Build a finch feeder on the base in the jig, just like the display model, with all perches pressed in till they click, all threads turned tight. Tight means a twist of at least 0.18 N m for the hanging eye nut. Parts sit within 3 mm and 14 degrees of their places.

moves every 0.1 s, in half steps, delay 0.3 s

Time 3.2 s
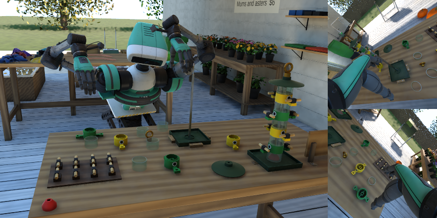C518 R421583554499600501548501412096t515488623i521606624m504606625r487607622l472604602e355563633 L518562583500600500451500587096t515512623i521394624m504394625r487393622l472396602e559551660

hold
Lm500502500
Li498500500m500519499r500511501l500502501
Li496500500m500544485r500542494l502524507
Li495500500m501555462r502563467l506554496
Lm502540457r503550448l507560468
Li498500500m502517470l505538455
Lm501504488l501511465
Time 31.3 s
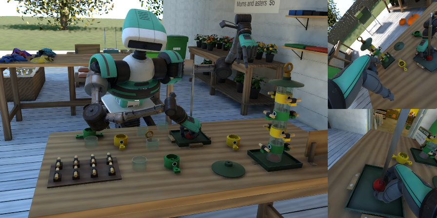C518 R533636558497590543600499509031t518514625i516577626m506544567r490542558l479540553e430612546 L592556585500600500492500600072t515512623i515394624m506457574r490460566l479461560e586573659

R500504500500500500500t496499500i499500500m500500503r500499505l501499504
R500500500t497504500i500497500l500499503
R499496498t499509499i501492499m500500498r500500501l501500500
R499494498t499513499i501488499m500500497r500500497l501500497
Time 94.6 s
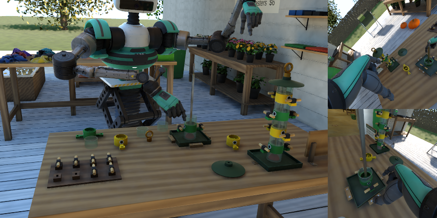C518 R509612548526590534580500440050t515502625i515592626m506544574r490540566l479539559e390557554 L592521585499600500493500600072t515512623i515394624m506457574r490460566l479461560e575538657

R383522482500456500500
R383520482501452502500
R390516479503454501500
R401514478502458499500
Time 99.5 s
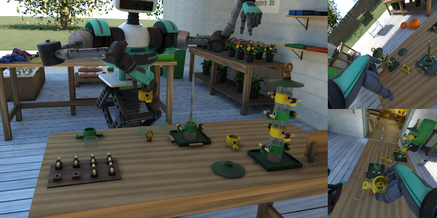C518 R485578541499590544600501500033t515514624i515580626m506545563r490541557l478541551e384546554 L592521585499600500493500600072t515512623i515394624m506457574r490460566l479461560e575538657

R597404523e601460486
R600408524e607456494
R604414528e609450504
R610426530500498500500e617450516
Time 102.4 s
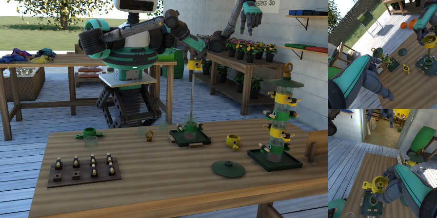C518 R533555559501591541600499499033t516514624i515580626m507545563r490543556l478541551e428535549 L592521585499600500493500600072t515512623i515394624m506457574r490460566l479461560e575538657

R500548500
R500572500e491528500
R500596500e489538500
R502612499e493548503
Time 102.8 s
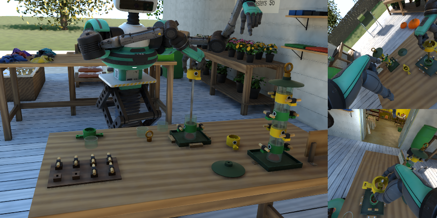C518 R533564559501591541600499499034t516514624i515580626m507545563r490543556l478541551e427539549 L592521585499600500493500600072t515512623i515394624m506457574r490460566l479461560e575538657

R500616500e493552505
R500610500e497548508
R500598500e500542509
R500570500t500513499
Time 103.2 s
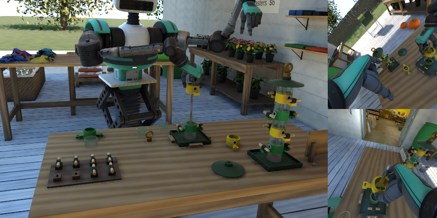C518 R533584559501591541600499499034t516514624i515580626m507545563r490543556l478541551e426548550 L592521585499600500493500600072t515512623i515394624m506457574r490460566l479461560e575538657

R500546500
R502528499
R500522500
R500512500
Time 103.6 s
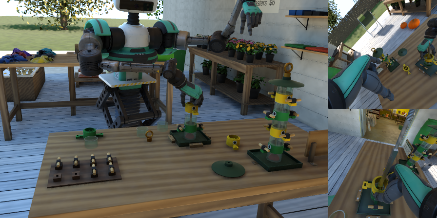C518 R533602559501591541600499499034t516514625i515580626m507545563r490543556l478541551e426555551 L592521585499600500493500600072t515512623i515394624m506457574r490460566l479461560e575538657

hold
hold
hold
Rt500506499i500494499
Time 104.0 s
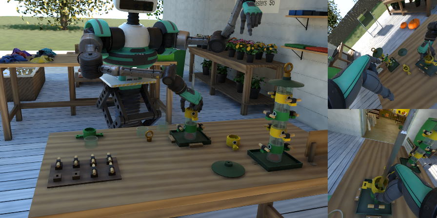C518 R533606559501591541600499499034t516514625i515580626m507545563r490543556l478541551e426557552 L592521585499600500493500600072t515512623i515394624m506457574r490460566l479461560e575538657

Rt500499500i500499500
Ri500501500
Rt500499500i500502500
R500500500t500499500i500502500
Rt500498500i500503500
Rt500493500i500507500m500499504r500499504l500500502
Rm500499506l500499503
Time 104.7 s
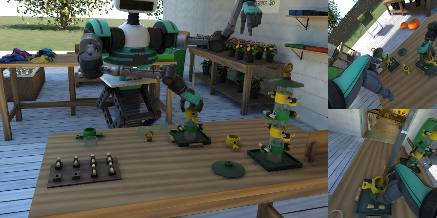C518 R533606559501591541600499499037t516511625i515582626m507545563r490543556l478541551e426557552 L592521585499600500493500600072t515512623i515394624m506457574r490460566l479461560e575538657

Rm500500506r500498507l501498506
Rm500500506l500499503
R500488496m500500505r500501503
R499468487m500500504r500500502l500500502
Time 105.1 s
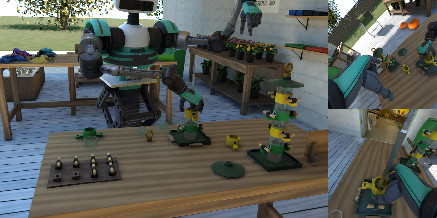C518 R533606559501591541600499499046t516505625i515588626m506544568r490541561l478540554e426557552 L592521585499600500493500600072t515512623i515394624m506457574r490460566l479461560e575538657

R494454476500502500500r500500502
R485456472498506501500
R464470459496510500500r500499501l501500502
R436486443496514500500r500499501e432484489
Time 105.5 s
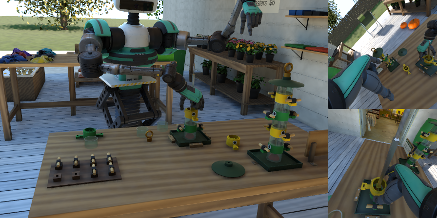C518 R533601556501591541600499499047t516504625i515589626m506544574r490541565l478540557e426555551 L592521585499600500493500600072t515512623i515394624m506457574r490460566l479461560e575538657

R408500431494520501500t500501500i500498500e406486491
R393510427494524501500t499506500i500494500m500500499r500500499l500500499e394490499
R385518428492528501500t500501500i500499500m500499500r500501500l500499500e390492509
R384522431493530503500t500499500i500502500r500500501e394490516
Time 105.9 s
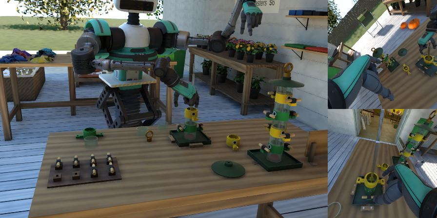C518 R521597545505593537599499488047t516504625i515588626m506544574r490540566l479540559e413551549 L592521585499600500493500600072t515512623i515394624m506457574r490460566l479461560e575538657

R383522434491530504500t500498500m500500501r500500501l500500501e399488523
R383526434491532504500e404486529
R384524435489534505500
R383526438490536507500
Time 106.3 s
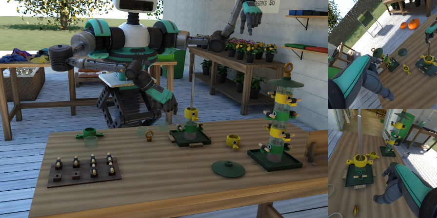C518 R497601530511595530595499468045t515506625i515588626m506543574r490540566l479539559e391549552 L592521585499600500493500600072t515512623i515394624m506457574r490460566l479461560e575538657

R381528439490536507500
R381528439491538509500
R382526441491540509500
R382528441491540510500
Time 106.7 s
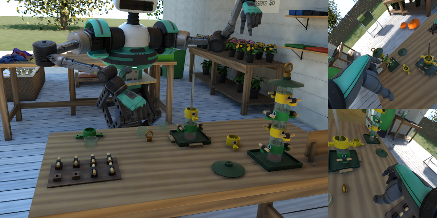C518 R473607517514597520584499445046t515505625i515588626m506544574r490540566l478539560e373546560 L592521585499600500493500600072t515512623i515394624m506457574r490460566l479461560e575538657

R382528441491540510500
R383528443491540510500
R383528443491538510500
R384528440492538512500
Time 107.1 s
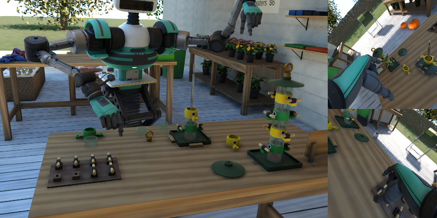C518 R449613504511599510565500424046t515505625i515588626m506544574r490540566l478539560e363543568 L592521585499600500493500600072t515512623i515394624m506457574r490460566l479461560e575538657

R386528441494536511500
R392526443496534511500
R407524454496528511500
R434518466497522508500
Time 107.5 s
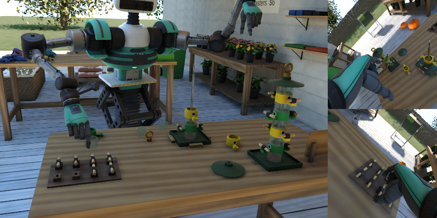C518 R424618492506600502542500409046t515505625i515588626m506544574r490540566l478539560e358541572 L592521585499600500493500600072t515512623i515394624m506457574r490460566l479461560e575538657

R461512480498514505500
hold
hold
hold
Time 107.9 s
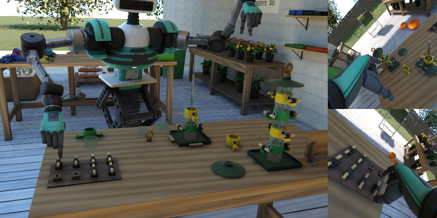C518 R409623484501600500527500404046t515505625i515588626m506544574r490540566l478539560e358542572 L592521585499600500493500600072t515512623i515394624m506457574r490460566l479461560e575538657

hold
hold
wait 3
R498522501
R498544501500498500500
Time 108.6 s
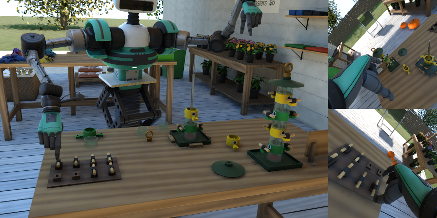C518 R409623484500600500526500404046t515505625i515588626m506544574r490540566l478539560e358542572 L592521585499600500493500600072t515512623i515394624m506457574r490460566l479461560e575538657

R499550503
R500538500t500501500i500498500
R500520500t500504500i500496500
R498508501i500496500
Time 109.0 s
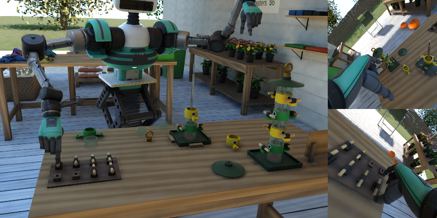C518 R409629484500600500527500404046t515505625i515588626m506544574r490540566l478539560e360544571 L592521585499600500493500600072t515512623i515394624m506457574r490460566l479461560e575538657

Ri500496500
Rt500503500i500495500
Rt500499500i499500500
Rt500503500i500497500m500500499r500500499
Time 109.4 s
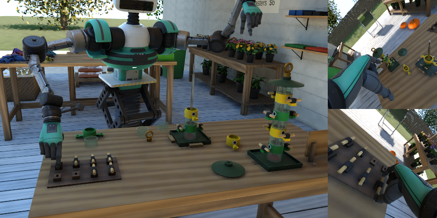C518 R409632484500600500527500404041t515509625i515585626m506544574r490540566l478539560e360545570 L592521585499600500493500600072t515512623i515394624m506457574r490460566l479461560e575538657

Rt500507500i500494500m500500497r500500497l501500497
R500498500
R500492500t500507500i501493500m500500497r500500497
R500484500m500500497r500500497l500500498
R501472502500498500500m500500497r500500497l500500498
R506462504500496500500m500500497r500500497l500500498
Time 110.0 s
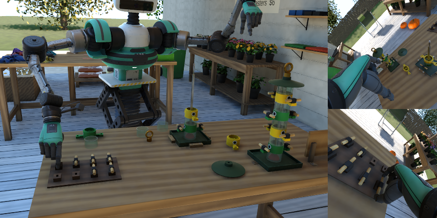C518 R409632484500600500527500404039t515510625i515583626m507544572r490540564l479539557e360545571 L592521585499600500493500600072t515512623i515394624m506457574r490460566l479461560e575538657

R528456509500486500500m500500497r500500497l500501498
R556454519500474500500
R585456530500460500500m500500497r500501498l500501498
R606464541500452500500
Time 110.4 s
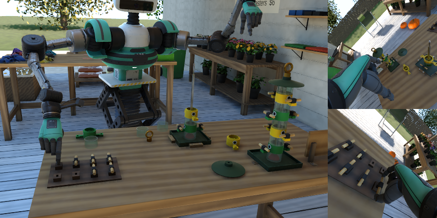C518 R410626485500600500529500404039t515509625i515582626m507544568r490540560l479539555e359543572 L592521585499600500493500600072t515512623i515394624m506457574r490460566l479461560e575538657

R618472549500448500500e521502478
R621476551500448500500t501507499m500501500r499502499
R619478552500448500500
R616482556502446499500
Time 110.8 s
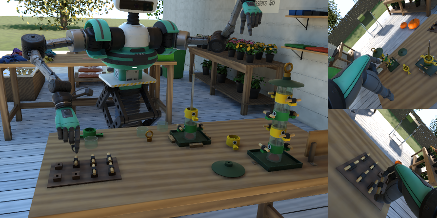C518 R428618491500600500556500417039t515509625i515582626m507544565r490541558l478541552e361543570 L592521585499600500493500600072t515512623i515394624m506457574r490460566l479461560e575538657

R616482556502448499500
R617482557500450500500
R616482560500452500500e558512463
R614482561500454500500e564510463
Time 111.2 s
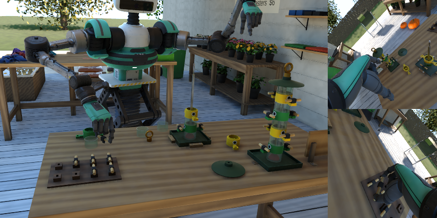C518 R453614502500600500582500443039t515510624i515583626m507545565r490543557l478541552e369545563 L592521585499600500493500600072t515512623i515394624m506457574r490460566l479461560e575538657

R614482561500456500500e572510464
R613484562500458500500e577514466
R614478561501462497500e581512471
R613480562502466499500e587510475
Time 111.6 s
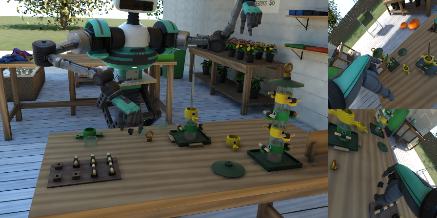C518 R477610514500600500597500474039t515510624i515583626m507545565r490543557l478541552e382548556 L592521585499600500493500600072t515512623i515394624m506457574r490460566l479461560e575538657

R613476564500468500500e594508480
R612476564500472500500e596504486
R613474564499474498500e599500491
R611476563499476498500e601496497
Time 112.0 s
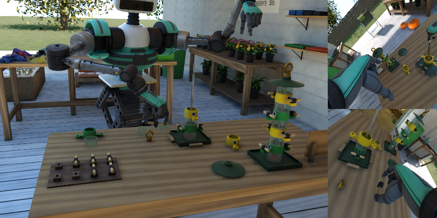C518 R500606527500600501600500501039t515510624i515583626m507545565r490543557l478541552e400550550 L592521585499600500493500600072t515512623i515394624m506457574r490460566l479461560e575538657

R605480559500480500500
R595482552500484500500
R570494539499490498500
R544504524499492498500
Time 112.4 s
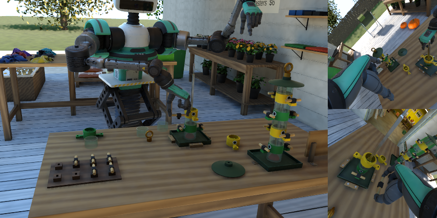C518 R523602540500600500598500520039t515510624i515583626m507545565r490543557l478541552e421549549 L592521585499600500493500600072t515512623i515394624m506457574r490460566l479461560e575538657

R520506511
hold
hold
hold
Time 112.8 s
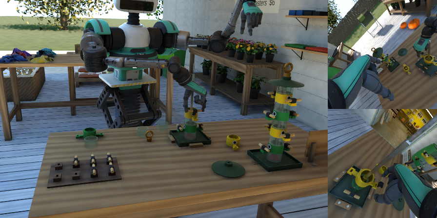C518 R537601547499600500596500527039t515510624i515583626m507545565r490543557l478541552e432550552 L592521585499600500493500600072t515512623i515394624m506457574r490460566l479461560e575538657

hold
hold
hold
R499502498
